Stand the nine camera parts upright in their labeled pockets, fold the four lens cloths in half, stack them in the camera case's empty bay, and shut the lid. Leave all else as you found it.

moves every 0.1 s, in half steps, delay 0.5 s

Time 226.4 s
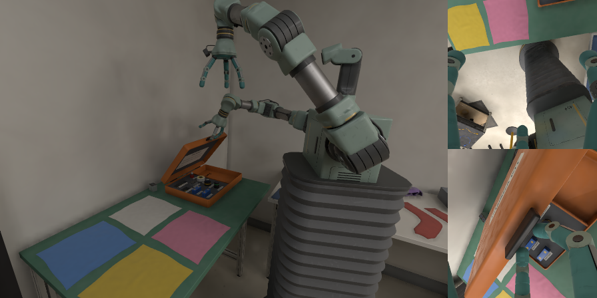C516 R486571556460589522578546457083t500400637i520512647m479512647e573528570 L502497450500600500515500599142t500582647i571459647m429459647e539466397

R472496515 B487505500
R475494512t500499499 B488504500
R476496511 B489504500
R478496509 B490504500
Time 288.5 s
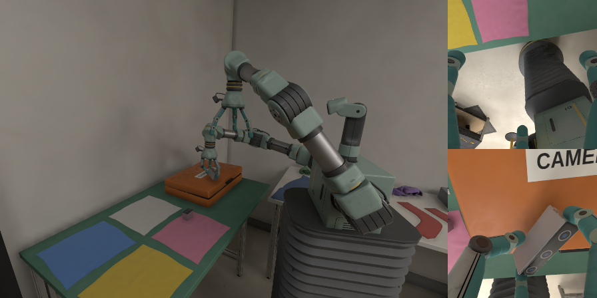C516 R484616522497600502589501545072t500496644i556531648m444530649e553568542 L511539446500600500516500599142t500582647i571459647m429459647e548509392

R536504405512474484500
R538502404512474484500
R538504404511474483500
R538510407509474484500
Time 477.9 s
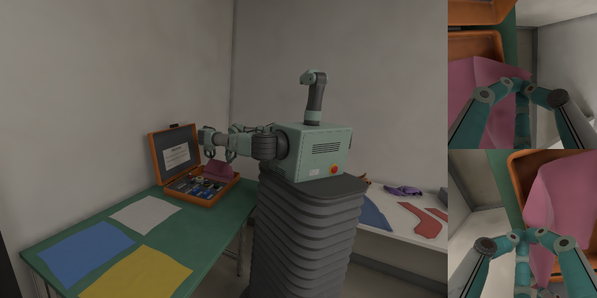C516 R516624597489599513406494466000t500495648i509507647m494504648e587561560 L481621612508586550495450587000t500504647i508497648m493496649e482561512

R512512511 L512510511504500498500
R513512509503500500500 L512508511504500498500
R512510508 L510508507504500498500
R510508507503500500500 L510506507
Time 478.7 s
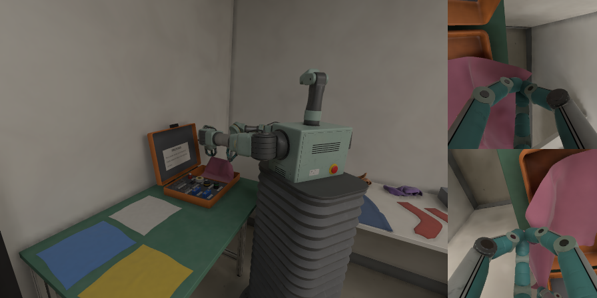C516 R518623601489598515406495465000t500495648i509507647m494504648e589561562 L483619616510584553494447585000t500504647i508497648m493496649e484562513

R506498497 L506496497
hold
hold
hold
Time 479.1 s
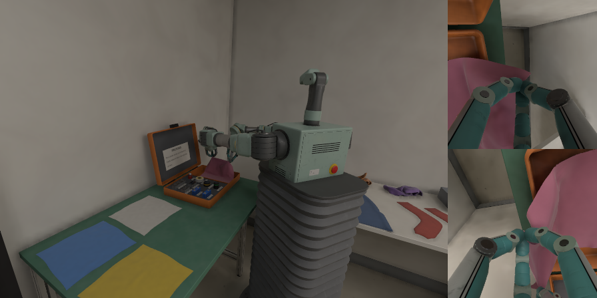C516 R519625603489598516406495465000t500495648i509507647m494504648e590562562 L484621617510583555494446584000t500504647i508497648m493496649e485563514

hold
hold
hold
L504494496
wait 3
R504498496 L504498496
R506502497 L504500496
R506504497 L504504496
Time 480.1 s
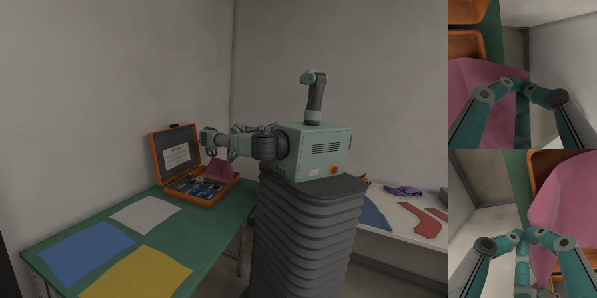C516 R519625603489598516406495465000t500495648i509507647m494504648e590562562 L484621618510583555494446584000t500504647i508497648m493496649e485563515

R506506497 L506506497
R506506497 L506506497
R506508497 L506508497
R506512500 L506508497
R506512500 L506510497
R506512497 L504510498
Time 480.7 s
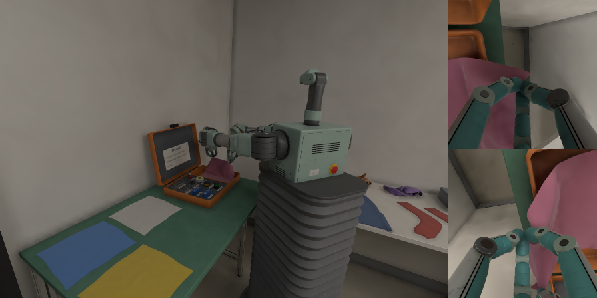C516 R519626603489598516406495465000t500495648i509507647m494504648e590562562 L484621617510583555494446584000t500504647i508497648m493496649e485563514

R506510497 L504508498
R506510497 L506506497
R506508497 L504506496
R506504497 L504504496
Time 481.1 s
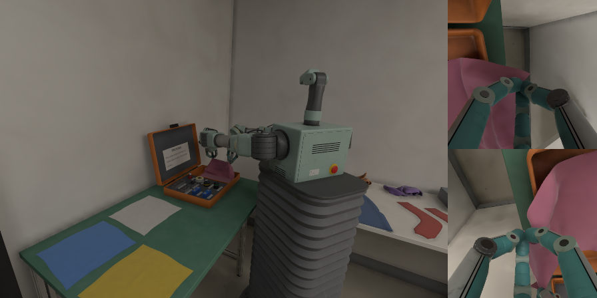C516 R519627603489598516406495465000t500495648i509507647m494504648e589563562 L485623618510583555494446584000t500504647i508497648m493496649e486565515

R506502497 L504502496
hold
hold
hold
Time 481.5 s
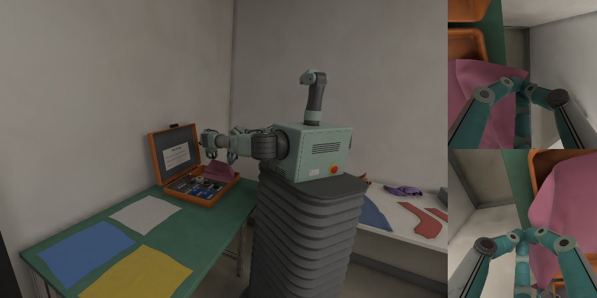C516 R519630603489598516406495465000t500495648i509507647m494504648e589565561 L485625618510583555494446584000t500504647i508497648m493496649e487566515

hold
R503496491 L503496491
R501496487 L501496487497500500500
R499496483499500501500 L497498483496500502500
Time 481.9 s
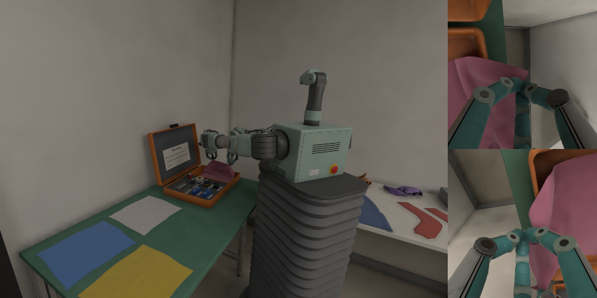C516 R519631604489598516406495465000t500495648i509507647m494504648e589565561 L485626618510583555494446584000t500504647i508497648m493496649e487567516

R498496482 L495496482496500502500
R496496480 L494498478494500503500
R492496476497500500500 L493496475493500502500
R491496472e480510484 L492498473492500503500
R490498469496500499500 L491498472492502503500
R490500469 L489498471492502503500
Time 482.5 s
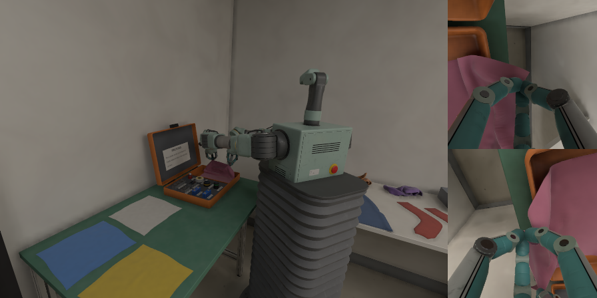C516 R519631602489598516406495465000t500495648i509507647m494504648e589565561 L484627617510584554494447584000t500504647i508497648m493496649e487566515

R490500469496500502500 L490498469489502503500
R490500469 L490502469489500503500
R490502469496500502500 L490504469489500503500
R492506471 L489508471490500505500
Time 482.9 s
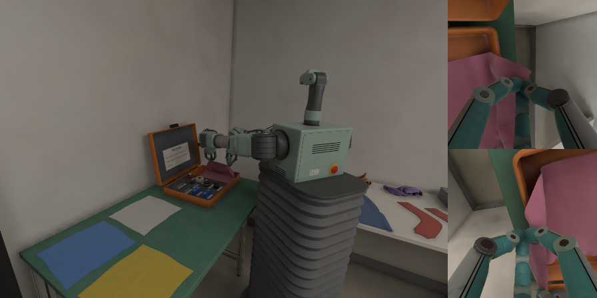C516 R517631599489598515406495465000t500495648i509507647m494504648e588566560 L482627614509586551494450586000t500504647i508497648m493496649e485565514

R492508471496500502500 L489508471487500505500
R493508472 L489510471487500505500
R492508473 L492508471487502505500
R492508473499500501500 L493510472489502503500
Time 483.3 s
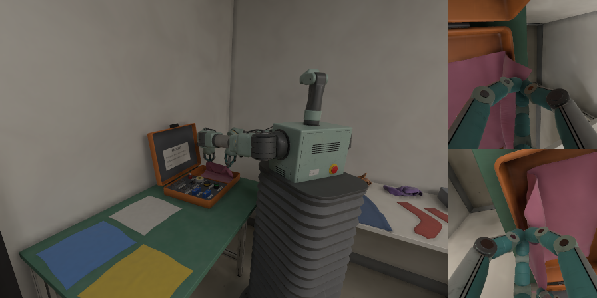C516 R514632594489599513406494465000t500495648i509507647m494504648e587567559 L480627609508589546496455589000t500504647i508497648m493496649e483564512

R492508473496500502500 L492510473490502505500
R492508473496498502500 L492512473490502505500
R493510475496498502500 L492512473489504506500
R493510475496496502500 L492512473489504506500
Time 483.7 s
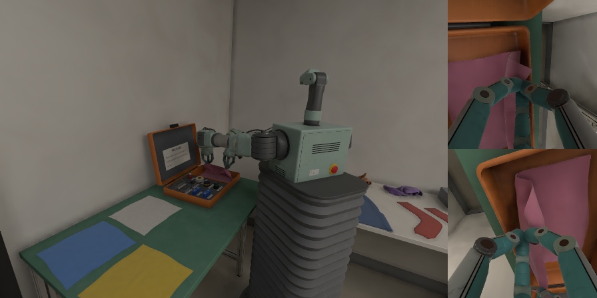C516 R512633590488599511406493466000t500495648i509507647m494504648e585568558 L477630605506592539497461592000t500504647i508497648m493496649e482563511

R495510476496496502500 L492512473489504506500
R494510478497496500500 L492512476490504505500
R495510479497496500500 L494512478492504503500
R496508480497496500500 L495510479492504503500
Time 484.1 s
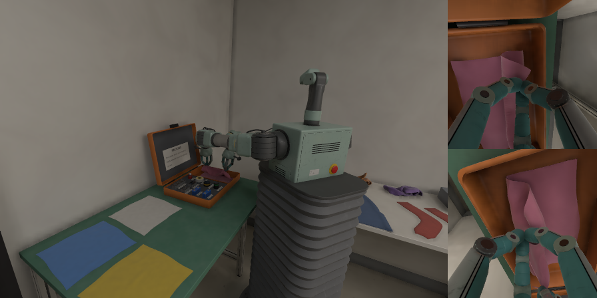C516 R510635586488599509406491466000t500495648i509507647m494504648e584570556 L475632600504594534499466594000t500504647i508497648m493496649e481563511

R498506485 L498508482
R501502487497498500500 L498504485494502503500
R501502490 L500502489
L500500492
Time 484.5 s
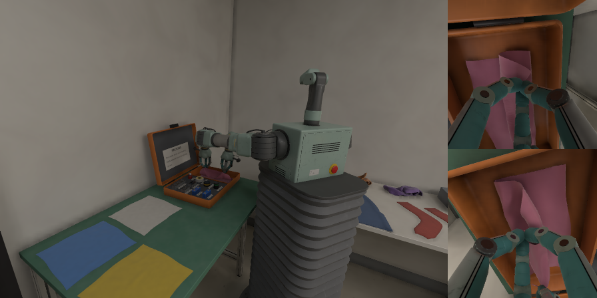C516 R508637582487599507407490464000t500495648i509507647m494504648e583571555 L473635596502596528502472596000t500504647i508497648m493496649e481563511

hold
hold
hold
R504496493 L503498494499500501500
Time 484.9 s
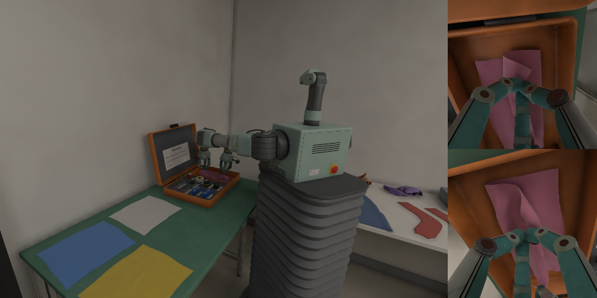C516 R507639580487599505408490462000t500495648i509507647m494504648e581572553 L472637594501597524504476597000t500504647i508497648m493496649e481563511

R503496491 L503498491
R501498487499500501500 L501498487496500502500
R501498484 L501498484494500503500
R498498479497500503500 L496500480492502503500
R498498476 L496500477492502503500
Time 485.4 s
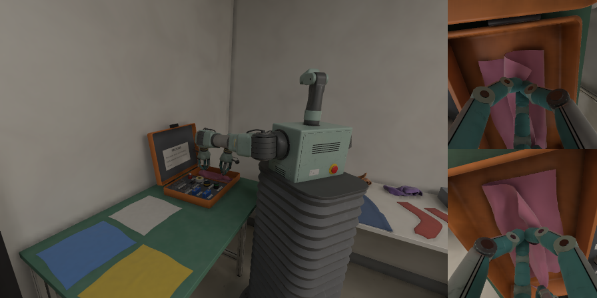C516 R506640579487599504408490462000t500495648i509506647m494504648e581572553 L471637593501597523505477597000t500504647i508497648m493496649e481564511

R493500472496500502500 L495502473492502503500
R493502469496500502500 L495502470489500503500
R492502465493500502500 L492504468487500505500
R493502466492502503500 L492502468486500506500
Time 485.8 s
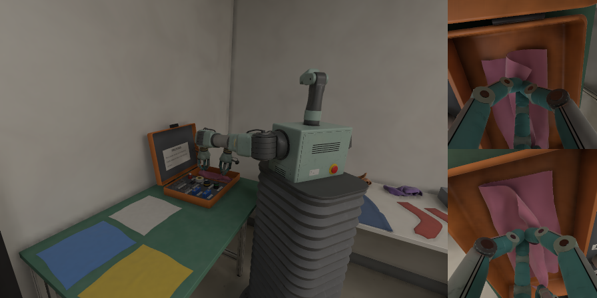C516 R506640578487599504408489462000t500495648i509506647m494504648e581573553 L471638592500598521505479598000t500504647i508497648m493496649e481563511

R493502469492500503500 L492502471486500506500
R495502473493500504500 L493502472486500506500
R495500479493500504500 L496502477487500505500
R498500482 L498502482
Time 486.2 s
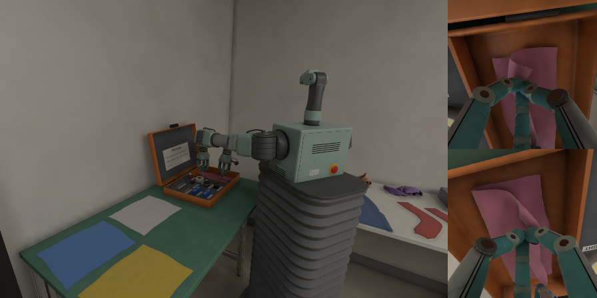C516 R504640574486599502408487462000t500495648i509507647m494504648e580573552 L469639588498599516506484599000t500504647i508497648m493496649e480563510

R500498486494500503500 L500500486494500503500
R501498487 L500500489496500502500
hold
R504498496 L503496494499500501500
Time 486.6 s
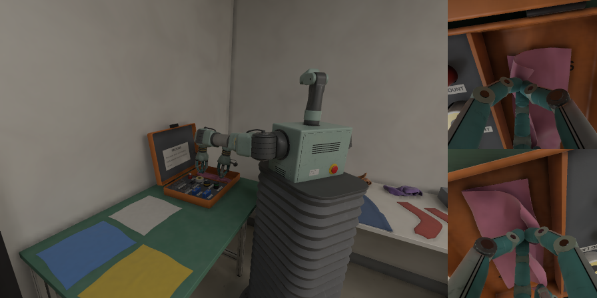C516 R502641569484599497408484463000t500495648i509506647m494504648e580575551 L467640583495600508507492600000t500503647i508497648m493496649e480562510

hold
L504496496
hold
hold
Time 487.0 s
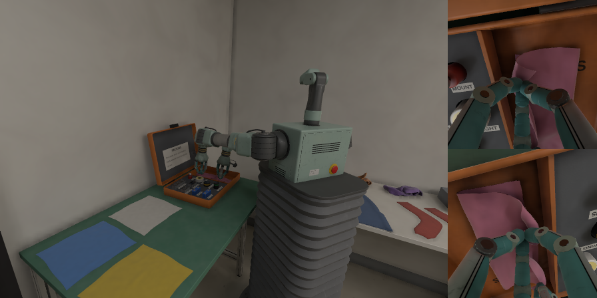C516 R501642566482598494409482464000t500495648i509507647m494504648e580576551 L466641581494600504507497600000t500503647i508497648m493496649e481562511

R506494500501500499500 L506494497501500499500
R507492501 L506492500504500498500
R509488505504498498500 L506488500507500498500
R510486507507496498500 L507486501508500497500
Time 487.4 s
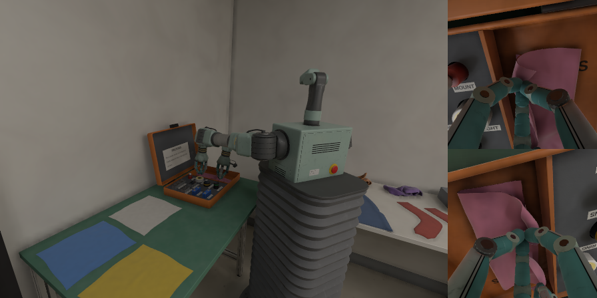C516 R501642566482598494409481464000t500495648i509507647m494504648e580576550 L466641581493600503507497600000t500503647i508497648m493496649e481562511

R512482511508494497500 L509484503511498497500
R515480514510494495500 L509482505513498495500
R516478518511494497500 L512480508517498494500
R519478521513492495500 L512478508520498494500
R519480523515492495500 L515478511521498495500
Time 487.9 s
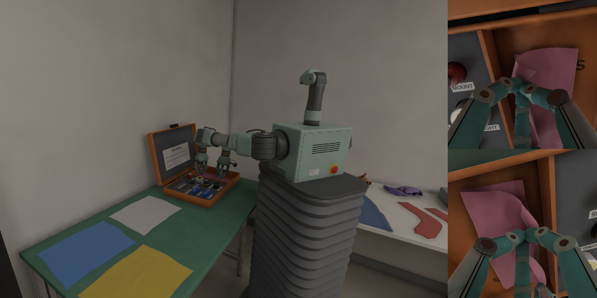C516 R501641567483598495409483463000t500495648i509507647m494504648e579575551 L467640581494600505507495600000t500503647i508497648m493496649e480562510

R521480525515490495500 L516482509521498495500
R521484525515490495500 L517486514521498495500
R524488527515490495500 L517490514521498495500
R524490527515490495500 L519492515521498495500
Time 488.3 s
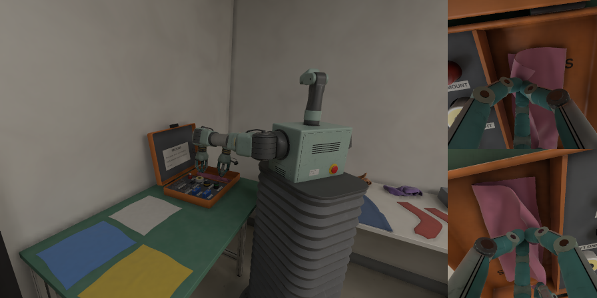C516 R503638570485599501410487459000t500495648i509506647m494504648e580573552 L468638583497599513505487599000t500503647i508497648m493496649e477561507

R524494527515490495500 L520494513520498496500
R521498525514492497500 L519498512520500496500
R519502521514494497500 L516500512517500499500
R518504516513496498500 L513502509514502500500
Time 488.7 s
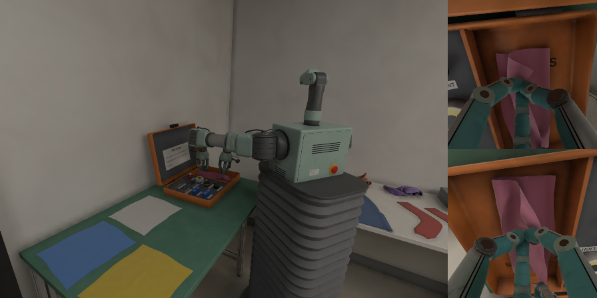C516 R506636574488599508412493454000t500495648i509506647m494504648e582570554 L470635585500597524504476597000t500504647i508497648m493496649e472561502

R515504511510496498500 L514504508511502500500
R512504508507498498500 L510504504508502500500
R509502505 L509502503
R507500501503500500500 L506500500504500501500
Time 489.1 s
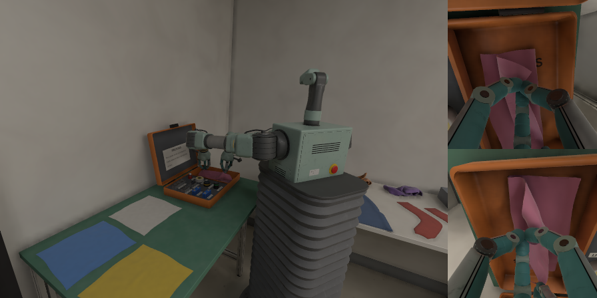C516 R509635580490598516415500448000t500495648i509506647m494504648e584569557 L473635588502593536502464593000t500504647i508497648m493496649e470563498

hold
hold
L504496498500500500500
hold
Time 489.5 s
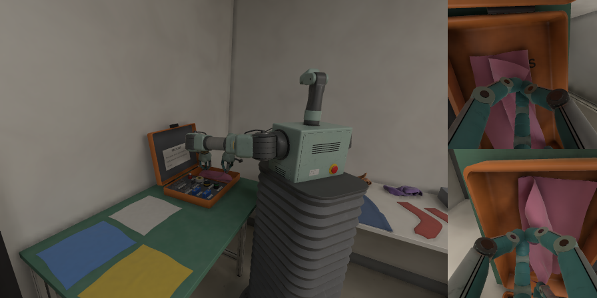C516 R511637582491597522416504446000t500495648i509506647m494504648e586569558 L474636590502591542503458591000t500504647i508497648m493496649e469565497

hold
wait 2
R503496500 L503496500
hold
R501496499
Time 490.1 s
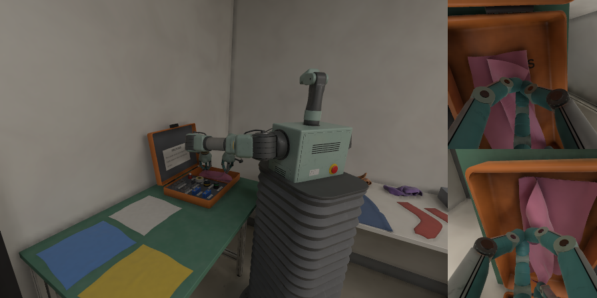C516 R511637582491597523416505446000t500495648i509507647m494504648e586569558 L475636590502590543503457590000t500504647i508497648m493496649e468565496

L501498499
hold
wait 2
R506494500 L506492500
R506492503500502500500 L506488503
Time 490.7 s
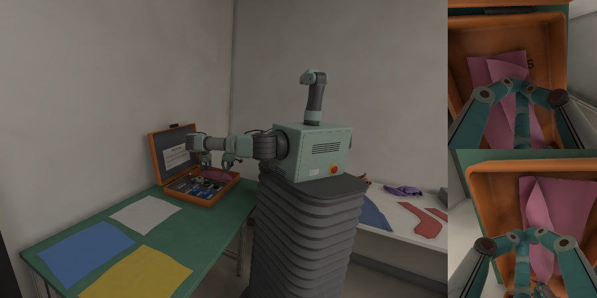C516 R511637582491597523416505446000t500495648i509507647m494504648e586569558 L474636591502590543503457590000t500504647i508497648m493496649e469565496

R509488505 L509482508
R507484507500504500500 L509480511501500499500
R510480510499504501500 L510474515
R510476512499506501500 L511470518504500498500
R513474515499508501500 L514464524504502498500
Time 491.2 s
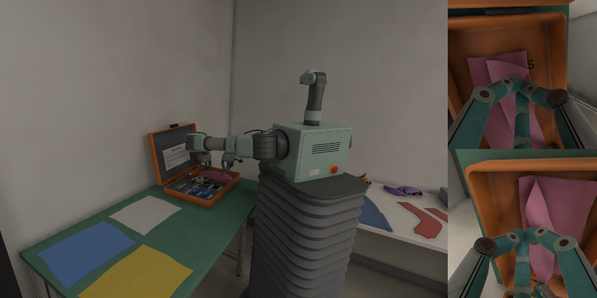C516 R511637582491597523416505446000t500495648i509507647m494504648e586569558 L474636591502590543503457590000t500504647i508497648m493496649e469565496

R512470517499508501500 L514460526504502498500
R512470517497508503500 L515458528504502498500
R513468518497508503500 L515458528504500498500
R515470519497510503500 L518460531504500498500
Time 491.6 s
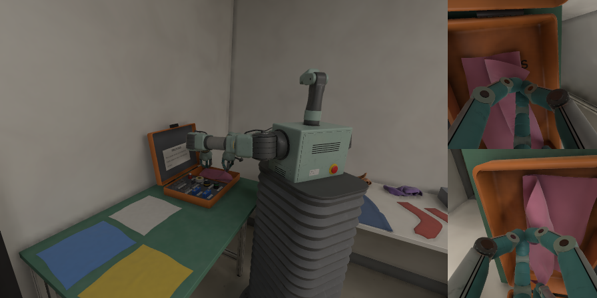C516 R512634584491597522415504448000t500495648i509507647m494504648e586568558 L475633593503590543503457590000t500504647i508497648m493496649e470564498

R516474523500510503500 L518464533506500497500
R518484528500510503500 L521474536507500498500
R519492532500508503500 L523484540508500497500
R522500535500506503500 L524494542508500497500
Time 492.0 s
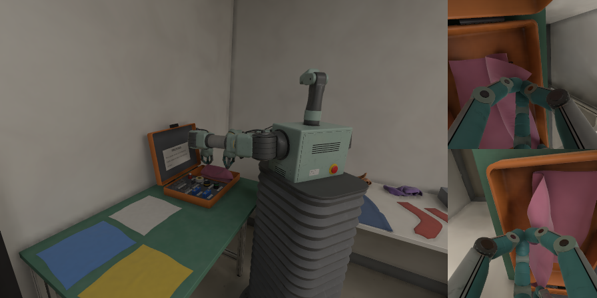C516 R513631587491597522413503452000t500495648i509507647m494504648e588566560 L477628597504589545503455589000t500504647i508497648m493496649e471562501

R522506535501506501500 L524502542508500497500
R522508532501506501500 L524504539508500497500
R518508528501506501500 L522504535508500497500
R516506523 L518502528
